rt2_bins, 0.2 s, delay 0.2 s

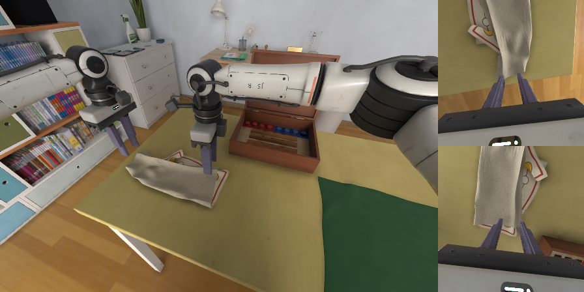R 495 26 52, -2 0 -100, 97 -23 -1, 44. L 553 293 67, 0 0 -100, -93 37 0, 35. Base. Head 0 42. Camera 154 0 432, 74 0 -67, 0 -100 0

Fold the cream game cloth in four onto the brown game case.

0 122 118 129 128 128 117 166 133 113 134 128 128 143 186 128 128 128 128 128
